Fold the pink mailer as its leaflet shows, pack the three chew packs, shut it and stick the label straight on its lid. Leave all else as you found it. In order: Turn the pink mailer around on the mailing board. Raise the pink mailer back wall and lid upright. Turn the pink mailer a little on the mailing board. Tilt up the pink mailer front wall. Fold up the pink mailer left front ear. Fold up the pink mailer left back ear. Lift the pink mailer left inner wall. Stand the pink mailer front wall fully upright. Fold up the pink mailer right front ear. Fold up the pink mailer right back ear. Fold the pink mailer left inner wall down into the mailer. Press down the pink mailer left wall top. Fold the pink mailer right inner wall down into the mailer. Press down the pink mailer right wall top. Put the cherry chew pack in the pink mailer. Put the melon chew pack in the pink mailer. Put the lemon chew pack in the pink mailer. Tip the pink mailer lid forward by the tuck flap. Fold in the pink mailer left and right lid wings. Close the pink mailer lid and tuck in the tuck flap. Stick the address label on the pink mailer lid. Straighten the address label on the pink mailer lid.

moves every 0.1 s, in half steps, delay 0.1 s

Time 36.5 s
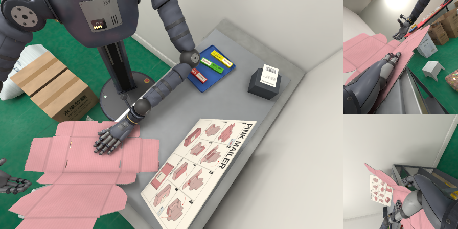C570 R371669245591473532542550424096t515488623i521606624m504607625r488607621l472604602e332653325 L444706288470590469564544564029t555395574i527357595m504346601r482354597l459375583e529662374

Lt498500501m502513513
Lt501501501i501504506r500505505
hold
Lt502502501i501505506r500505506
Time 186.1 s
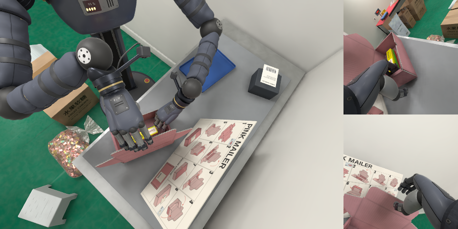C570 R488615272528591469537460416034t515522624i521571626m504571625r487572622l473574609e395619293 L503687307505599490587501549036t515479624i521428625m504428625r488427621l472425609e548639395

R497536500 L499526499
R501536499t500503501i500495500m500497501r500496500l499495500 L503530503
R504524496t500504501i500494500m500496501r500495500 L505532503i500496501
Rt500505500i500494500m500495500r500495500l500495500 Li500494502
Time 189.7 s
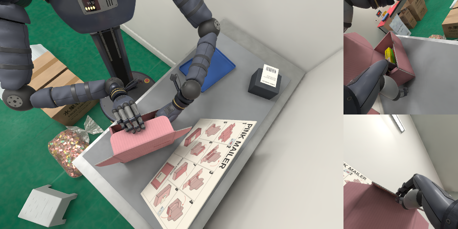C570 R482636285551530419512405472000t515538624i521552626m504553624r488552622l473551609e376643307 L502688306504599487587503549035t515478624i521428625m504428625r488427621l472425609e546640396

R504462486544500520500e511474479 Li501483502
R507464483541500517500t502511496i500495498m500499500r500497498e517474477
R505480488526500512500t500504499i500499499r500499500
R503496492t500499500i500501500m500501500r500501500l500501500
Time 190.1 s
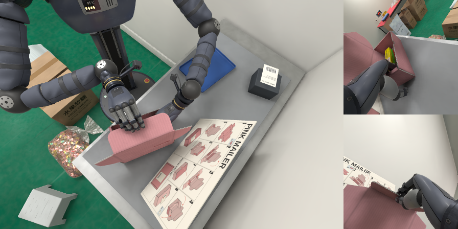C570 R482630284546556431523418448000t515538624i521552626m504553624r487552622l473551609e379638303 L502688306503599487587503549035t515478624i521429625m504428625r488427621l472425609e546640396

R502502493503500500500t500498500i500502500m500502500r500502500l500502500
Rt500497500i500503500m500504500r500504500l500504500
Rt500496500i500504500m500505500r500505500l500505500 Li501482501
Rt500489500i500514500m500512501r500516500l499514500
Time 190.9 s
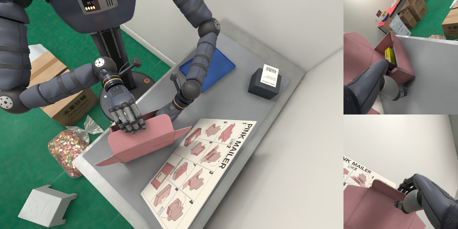C570 R482629284546557431523418448026t515527625i521567626m504567625r487568622l473569609e379638303 L502688306503599487587503549035t515478624i521428625m504428625r488427621l472425609e546640396

hold
R500502497l500501500
R494492511 Li501481501
R487480525
R484472533
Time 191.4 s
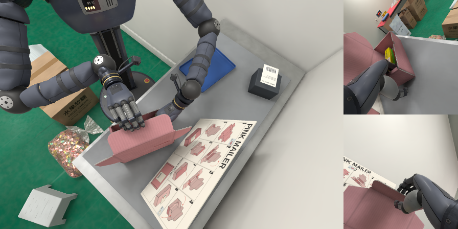C570 R481627288546557431523418448026t515526625i521567626m504567625r487568622l473570609e379639303 L502688306503599487587503549035t515478624i521428626m504428625r488427621l472425609e546640396

R484474533e509498498
R490486519
hold
hold
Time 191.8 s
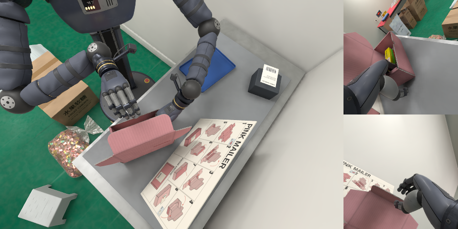C570 R478623293546557431523418448026t515526625i521567626m504567625r487568622l473570609e380639303 L502688306503599487587503549035t515478624i521428626m504428625r488427621l472425609e546640396

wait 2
Li501481500
R502504490
R502504487 Li501481500
Li501481501
hold
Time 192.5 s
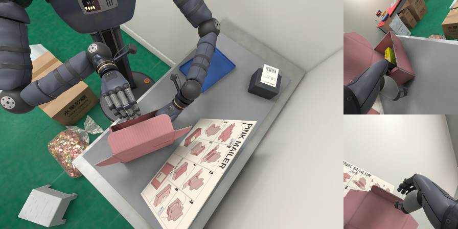C570 R478623292545557431523418448026t515526625i521567626m504567625r487568622l473570609e380638303 L502688306503599487587503549036t515478624i521427624m504428625r488427621l472425609e546640396

hold
R482502486516498497500t500495500i500505500m500505500r500505500l500505500 L499488501
R463502476529496493500 L497446503504498496500i501482502
R453498474534496494500 L496418498503490503500i500499501
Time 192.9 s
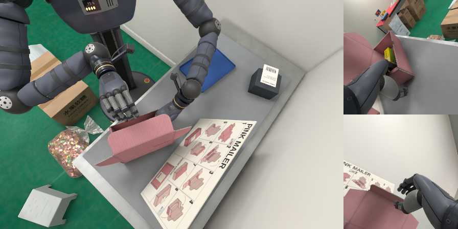C570 R475624290548563438522424440033t515523625i521571626m504571625r487572622l473573609e375638303 L502684307504599489587502549044t515478624i522410626m504428625r488427621l472425609e548639396

R452496481536496495500e444474494 L500418506502482511500i499514500
R454496484536496498500e444468494 L509432508503472524500i499516499
R457498482535498501500e446468497 L517450507502462533500i500512498
R456500477535500504500e448466498 L525462504503458537500t500501500i500505499
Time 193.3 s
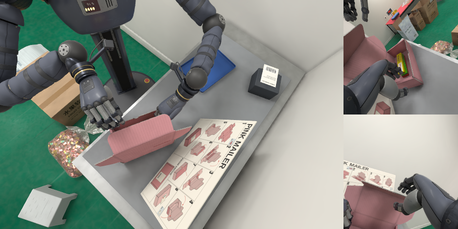C570 R466623287550574455523439424036t515521625i521572626m504572625r487573622l473575609e366634302 L503670308494599490577511563037t515478624i521424626m504428625r488427621l472425609e551636398

R452500476535500504500 L531468505503458537500i500502500
R446500475535500504500 L538472507503458537500
R442502474535502504500 L542478508503458537500
R444506470532504503500 L545482508503458537500
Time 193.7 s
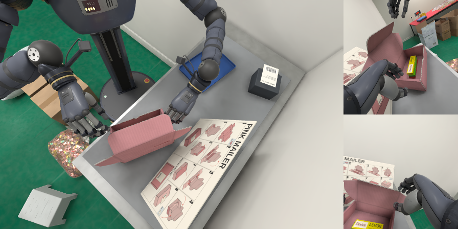C570 R454624282548585479523464410036t515521625i521572626m504572625r487573622l473575609e351624303 L510663309467593486544528585036t515479624i521427625m504428625r488427621l472425609e553637412

R448512463528504502500 L545484508503458537500
R453520456526504496500 L545484508503458537500
R458526452525504489500 L545484508503458537500
R462532451524504482500 L543484507503458537500
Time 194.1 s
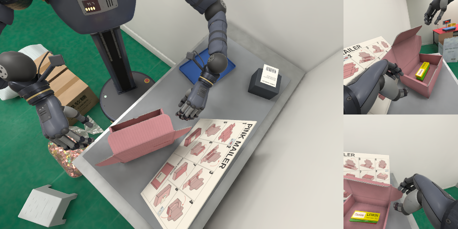C570 R444628273550586495520482404036t515521625i521572626m504572625r487573622l473575609e339619308 L519658310449582475507533594036t515479624i521428625m504428625r488427621l472425609e554637423

R468534451521504476500e448480535 L541484504502458536500
R475532453520504474500 L537484494502458536500e504492531
R479532458520504471500 L532482485503458537500e500496518
R483532459519502470500 L523482474503458537500
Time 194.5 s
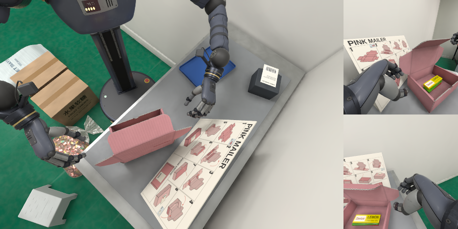C570 R439634264566575506516495401036t515521625i521572626m504572625r487573622l473575609e329616315 L527654309439567459469528591036t515479624i521428625m504428625r488427621l472425609e554636430

R487536461515502468500 L512484468503458537500
R494542460511502467500 L506486465503458537500
R501548462508500466500 L504486462503458537500
R509548465506500465500 L504486462503456537500
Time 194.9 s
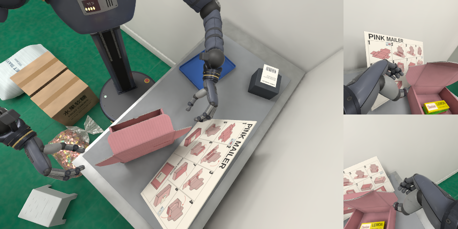C570 R438642256582556512515500401036t515521625i521572626m504572625r487573622l473575609e328619318 L529650301438551441437513577036t515479624i521428625m504428625r488427621l472425609e547646427

R512544468505500466500 L505488466503458537500
R507528481503502479500 L503494479501474523500
R501508492499502493500 L501498492501490507500
hold
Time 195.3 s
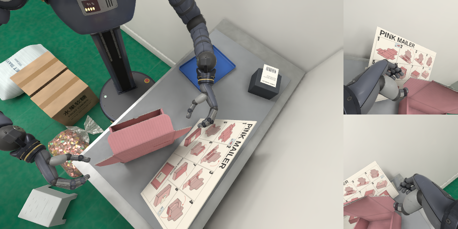C570 R440648251590542513514500401036t515521625i521572626m504572625r487573622l473575609e330623318 L529648295443542430422500563036t515479624i521428625m504428625r488427621l472425609e536656421

hold
hold
hold
R499498501
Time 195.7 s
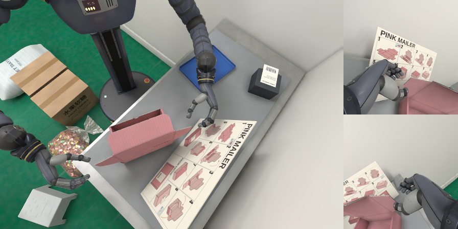C570 R440647251590543513514500401036t515521625i521572626m504572625r487573622l473575609e330623318 L529648295443542430422500563036t515479624i521428625m504428625r488427621l472425609e536656421

R500496506
R498496507
hold
hold
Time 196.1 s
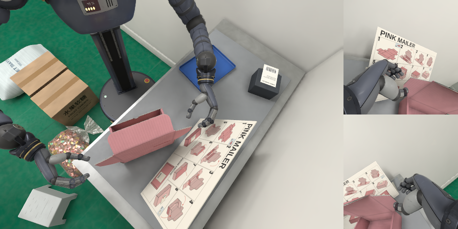C570 R439647252590543513514500401036t515521625i521572626m504572625r487573622l473575609e329622319 L529648296443542430422500563036t515479624i521428625m504428625r488427621l472425609e536656421

R503502500 L499500499
R515502505 L491500492
R529502512 L481502485
R535502515 L474502480
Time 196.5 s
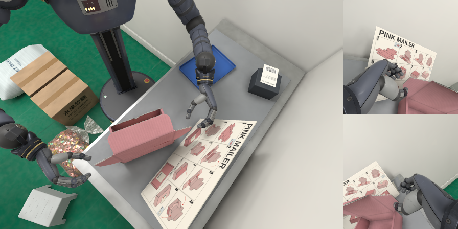C570 R442647253590543513514500401036t515521625i521572626m504572625r487573622l473575609e331625319 L528648294443542430422500563036t515479624i521428625m504428625r488427621l472425609e534657419

R535502515 L473502479
R533502513 L476502479
R530502513 L477502480
R521502508 L485500489
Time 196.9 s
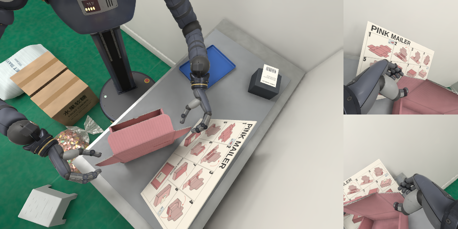C570 R450648256590543513514500401036t515521625i521572626m504572625r487573622l473575609e336632319 L522648289443542430422500563036t515479624i521428625m504428625r488427621l472425609e530659414

L495500497
hold
Rt500506500i500495500m500496500r500496500l500496500 Lt500496500i500505500m500504500r500504500l500504500
Rt500507500i500494500m500495500r500495500 Ll500505500
Rt500507500i500494500r500495500l500495500 Lt500496500i500505500m500504500r500504500l500505500
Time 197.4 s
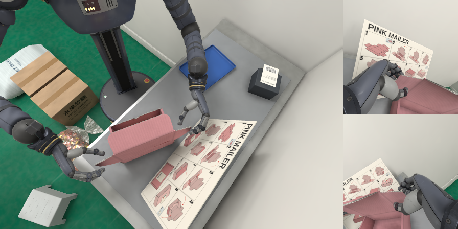C570 R451648257590543513514500401031t515524625i521570626m504570625r487571622l473573609e337633319 L521648289443542430422500563033t515477624i521430626m504429625r488429621l472427609e530659413

Rt500506500i500494500m500495500r500495500l500495500 Lt500496500i500505500m500504500r500504500l500505500
Rt500505500i500494500m500495500r500495500l500495500 Lt500496500i500505500m500504500r500504500l500505500
Rt500505500i500494500m500495500r500495500l500495500 Lt500496500i500506500m500504500r500504500l500505500
Rt500505500i500494500m500495500r500495500l500495500 Lt500496500i500506500m500504500r500499500l500505500
